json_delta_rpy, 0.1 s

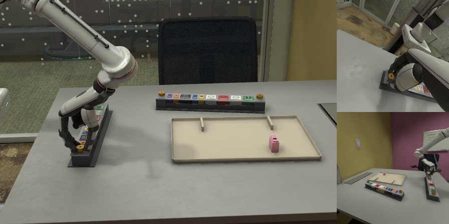R 478 -246 67, -1 -1 -100, -94 33 0, 17, tips 21 47 176, 33 86 178, 9 85 178, -14 60 80, -31 59 72. Base. Camera 624 -1525 741, 9 91 -41, 99 -11 -2

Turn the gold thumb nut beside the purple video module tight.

{"arm": {"position": {"x": 0.0, "y": -0.4, "z": 0.6}, "rotation": {"roll": -0.2, "pitch": 0.0, "yaw": -9.7}, "grip": 0.02, "thumb": {"thumb_x": -0.7, "thumb_y": -2.7, "thumb_z": 1.2}, "index": {"index_x": 0.6, "index_y": 1.6, "index_z": 1.0}, "middle": {"middle_x": 0.2, "middle_y": 1.2, "middle_z": 0.3}, "ring": {"ring_x": 0.6, "ring_y": 1.4, "ring_z": -1.5}}}
